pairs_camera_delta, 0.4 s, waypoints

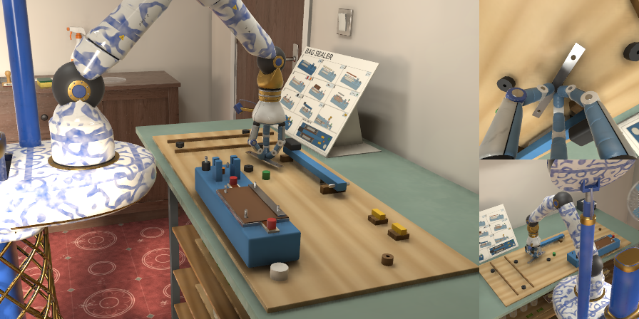R 74 -15 1400, -3 95 32, 84 -15 52, 4, tips 0 -17 146, 5 2 146, -6 2 146. Base. Camera 470, 2 -95 -32

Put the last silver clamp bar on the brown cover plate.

position x=-6 y=-41 z=-63 rotation rx=+0.0 ry=+1.6 rz=+0.4 grip=-2 thumb thumb_x=+0 thumb_y=+9 thumb_z=-4 index index_x=-13 index_y=-7 index_z=-8 middle middle_x=+13 middle_y=-7 middle_z=-8
